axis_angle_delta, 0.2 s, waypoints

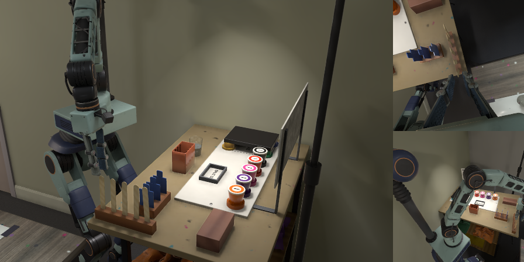R 450 -304 191, 10 3 -99, 29 -96 0, 26. Base. Camera 1317 -922 775, -57 71 -41, 77 64 2

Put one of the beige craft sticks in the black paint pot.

position: 0.0 0.2 -1.5
base: 0.0 0.0 0.0
